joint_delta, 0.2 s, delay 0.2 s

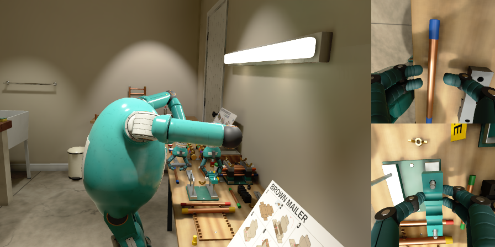R joints 88 39 -77 109 83 -86 97, 383 -37 93, 1 -2 -100, 99 -14 1, 25, tips 0 -21 145, 12 21 146, -12 21 146. L joints 95 70 -113 134 -100 58 73, 266 232 24, -15 2 -99, 98 -14 -16, 30, tips 0 24 129, 12 -23 131, -12 -23 131. Torso joints 477. Base. Camera -98 -1307 607, 25 95 -19, 97 -25 3

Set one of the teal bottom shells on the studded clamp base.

R454478467474441535493485t500514495i500489497m500488496 L500500500500500500500499t500500500i500500500m500500500 B500500500
